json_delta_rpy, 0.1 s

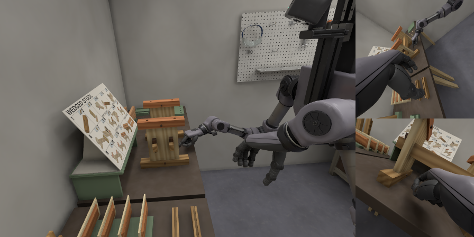R 563 -285 819, 43 26 -87, 87 14 47, 0, tips 32 78 95, 26 106 124, 5 40 64, -11 38 59, -27 36 55. L 411 234 1074, 25 2 -97, -24 97 -4, 57, tips 15 -11 124, 24 -82 126, 5 -82 126, -14 -83 121, -36 -83 109. Base. Camera 625 626 1416, -2 -91 -40, -100 5 -5

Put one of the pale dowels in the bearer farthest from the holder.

{"right": {"position": {"x": -13.8, "y": -3.2, "z": 9.6}}}
